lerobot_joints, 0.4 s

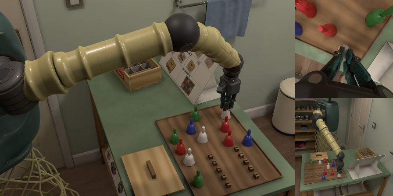R joints 107 31 24 69 -45 -49 26, 887 -424 78, 0 0 -100, 25 97 0, 9. Torso joints 738. Base. Camera -190 -1130 1125, 51 59 -62, 74 -67 -4
{"j1.pos": 107.4, "j2.pos": 30.6, "j3.pos": 24.2, "j4.pos": 69.3, "j5.pos": -45.2, "j6.pos": -48.5, "j7.pos": 26.0, "grip.pos": 8, "t1.pos": 737.7, "forward.pos": 0.0, "left.pos": 0.0, "turn_left.pos": 0.0}

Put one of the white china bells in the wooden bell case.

{"j1.pos": 110.5, "j2.pos": 30.8, "j3.pos": 23.5, "j4.pos": 70.9, "j5.pos": -44.8, "j6.pos": -49.9, "j7.pos": 26.2, "grip.pos": 7, "t1.pos": 738.0, "forward.pos": 0.0, "left.pos": 0.0, "turn_left.pos": 0.0}
